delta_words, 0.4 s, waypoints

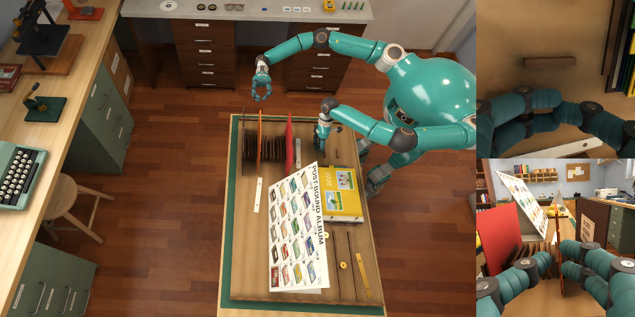R 110 1061 899, -6 0 -100, -100 -1 6, 7, tips 0 -13 145, 12 12 147, -12 12 147. L 373 1166 679, -2 94 -35, -5 -35 -94, 0, tips 0 7 129, 12 -3 131, -12 -3 131. Base. Camera 2002, 0 88 48, 100 0 0

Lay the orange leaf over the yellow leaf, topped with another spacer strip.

R right 0 open 1t500500500i500500500m500500500 L left 52 up 4 near 23 cw 1t500499499i500501499m500501499
